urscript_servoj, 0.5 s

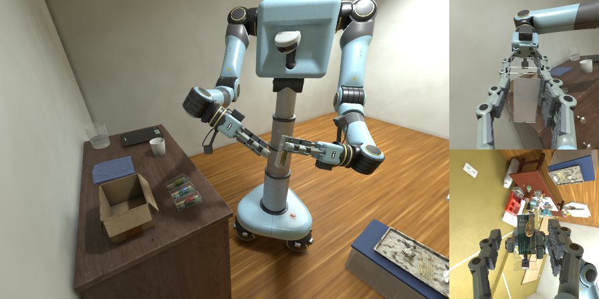R joints 41 1 62 56 -96 -104, 592 -57 218, 3 82 -56, -91 -22 -36, 64. L joints 32 -2 51 100 -81 59, 573 -3 234, 17 -97 19, -91 -22 -35, 41. Torso joints 563. Camera 1094 -26 514, -83 -24 -50, -26 96 -4
servoj([0.7221, 0.0088, 1.0862, 0.9852, -1.6771, -1.8145]) # right
rq_move(97) # right
servoj([0.5505, -0.0385, 0.8854, 1.7532, -1.4091, 1.0225]) # left
rq_move(153) # left
set_torso([0.563])

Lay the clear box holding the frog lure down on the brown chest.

servoj([0.7294, -0.0283, 1.0388, 0.9402, -1.6473, -1.8455]) # right
servoj([0.5522, -0.0381, 0.8827, 1.7513, -1.4089, 1.0220]) # left
rq_move(159) # left
